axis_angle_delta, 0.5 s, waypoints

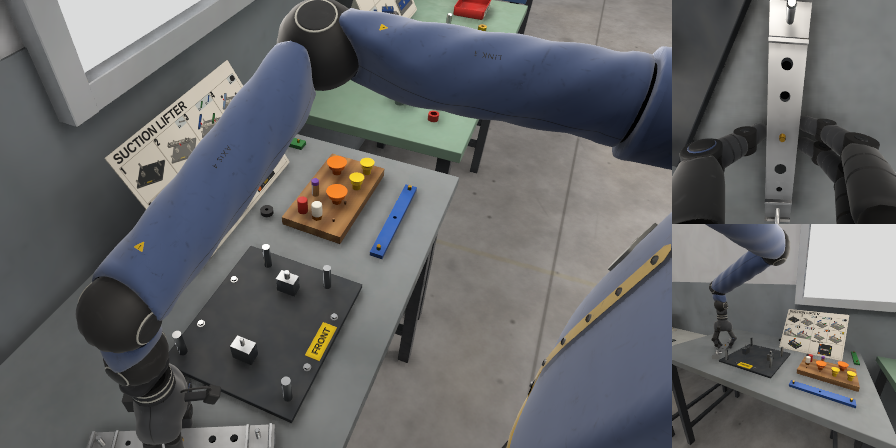R 586 349 22, -1 0 -100, -65 76 1, 39, tips 0 -33 177, 15 28 178, -15 28 178. Base. Camera 180 466 856, 43 -56 -71, -79 -61 0

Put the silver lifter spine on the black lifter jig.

position: 0.0 -0.1 -0.4; rotation: 0.37 0.91 -0.18 0.3; gripper: 1.9; thumb: 0.0 2.7 -0.9; index: 0.0 -2.0 -0.6; middle: 0.0 -1.9 -0.6
base: 0.0 0.0 0.0
